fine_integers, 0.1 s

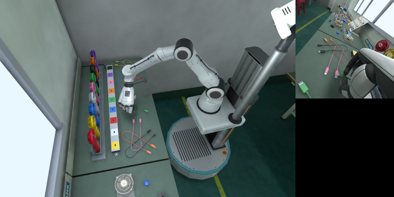R 612 -109 69, 0 11 -99, 38 92 10, 0, tips 25 53 154, 26 81 156, 9 62 97, -14 59 86, -30 57 78. Base. Camera 675 661 1137, -15 -62 -77, -97 24 -1
61152,-10886,6900,-5986,-30558,-1617,0,2474,5253,15394,2575,8115,15604,933,6181,9730,-1386,5885,8627,-3023,5733,7808,0,0,0

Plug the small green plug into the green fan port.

63919,-11069,7171,-4810,-31964,-1340,0,2485,5364,15354,2590,7999,15612,926,6184,9752,-1401,5845,8652,-2998,5691,7831,0,-1,0
